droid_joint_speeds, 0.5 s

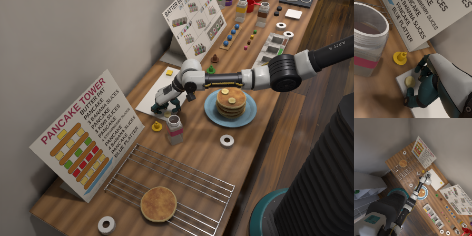R joints 43 15 44 19 -52 -14, 636 -378 884, -1 0 -100, 100 0 -1, 25, tips 16 19 106, 16 75 108, 7 43 74, -10 40 66, -21 39 59. Torso joints 455. Base. Camera 658 367 1760, -5 -63 -77, -99 13 -4

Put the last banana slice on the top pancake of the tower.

[0.02, -0.01, -0.15, 0.03, 0.15, -0.04, 0.83, 0.002, 0.010, -0.002, 0.002, -0.018, 0.000, 0.000, 0.000, 0.000, 0.000, 0.000, 0.000, 0.000, 0.000, 0.000, 0.000, 0.000, 0.000, 0.000]
